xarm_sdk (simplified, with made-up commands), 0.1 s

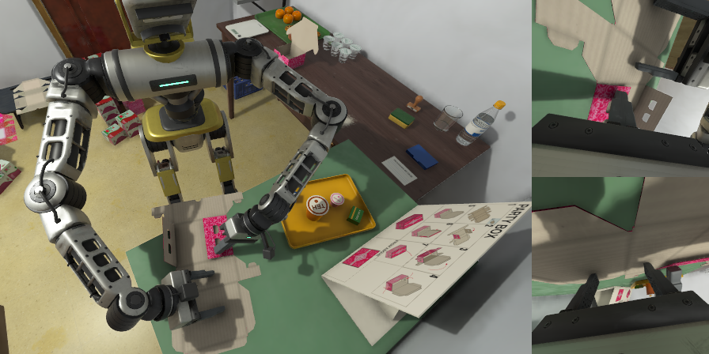R 583 -37 856, -3 75 -67, -100 -4 0, 80. L 483 4 862, 3 -71 -70, 3 -70 71, 0. Base. Camera 735 -4 1570, -51 25 -82, 34 94 7
right.set_servo_cartesian([583.4, -36.8, 856.3, -179.8, 48.3, -87.6])
right.set_gripper_position(618)
left.set_servo_cartesian([483.4, 4.0, 861.6, 134.7, 0.0, 2.4])
left.set_gripper_position(0)
base.move(0.0, 0.0, 0.0)

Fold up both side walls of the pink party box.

right.set_servo_cartesian([580.8, -19.3, 852.4, -179.7, 48.0, -89.5])
left.set_servo_cartesian([483.0, 26.3, 860.0, 134.8, -0.1, 0.4])
base.move(-0.2, 0.0, 0.0)
